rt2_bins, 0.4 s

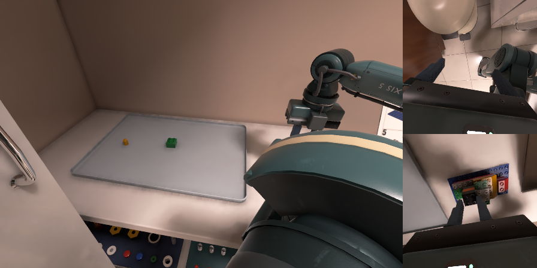R 134 -543 888, 0 0 -100, -89 -46 0, 31. L 133 283 529, 0 13 -99, 13 -98 -13, 110. Base. Head -50 36. Camera 86 -67 1207, 52 -62 -58, -77 -64 0

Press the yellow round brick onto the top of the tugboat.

0 173 150 140 128 128 128 184 128 128 128 128 128 128 0 128 128 128 128 128
